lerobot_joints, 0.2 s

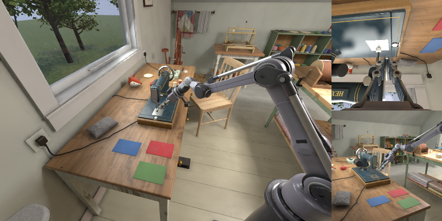R joints 1 48 127 28 61 -48, 681 83 135, 50 40 -77, -63 78 0, 7. Camera 74 434 640, 67 -42 -61, -53 -85 0
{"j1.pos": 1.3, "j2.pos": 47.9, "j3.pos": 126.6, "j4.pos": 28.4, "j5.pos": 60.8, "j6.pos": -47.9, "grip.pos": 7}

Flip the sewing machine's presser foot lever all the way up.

{"j1.pos": 1.1, "j2.pos": 47.0, "j3.pos": 124.2, "j4.pos": 26.6, "j5.pos": 62.5, "j6.pos": -47.9, "grip.pos": 0}
